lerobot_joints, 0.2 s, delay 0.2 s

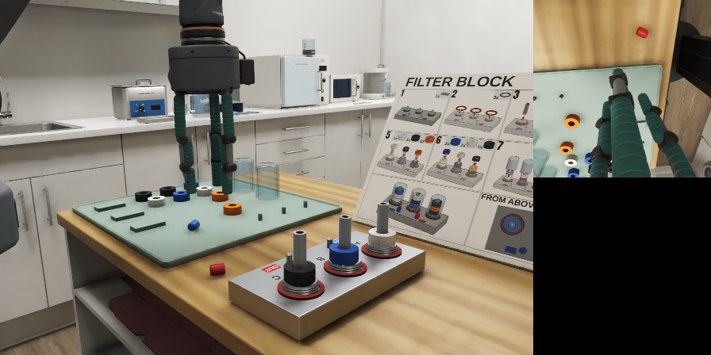R joints -64 108 28 90 -21 73 -14, 410 -132 112, 0 -1 -100, -77 -64 1, 48. Torso joints 717. Base. Camera 40 -687 267, 64 74 -22, 75 -66 -2
{"j1.pos": -63.8, "j2.pos": 107.7, "j3.pos": 27.6, "j4.pos": 89.6, "j5.pos": -20.8, "j6.pos": 73.1, "j7.pos": -14.0, "grip.pos": 38, "t1.pos": 717.5, "forward.pos": 0.0, "left.pos": 0.0, "turn_left.pos": 0.0}

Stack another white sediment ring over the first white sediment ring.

{"j1.pos": -74.2, "j2.pos": 103.3, "j3.pos": 24.9, "j4.pos": 96.9, "j5.pos": -19.0, "j6.pos": 68.1, "j7.pos": 2.4, "grip.pos": 38, "t1.pos": 717.5, "forward.pos": 0.0, "left.pos": 0.0, "turn_left.pos": 0.0}
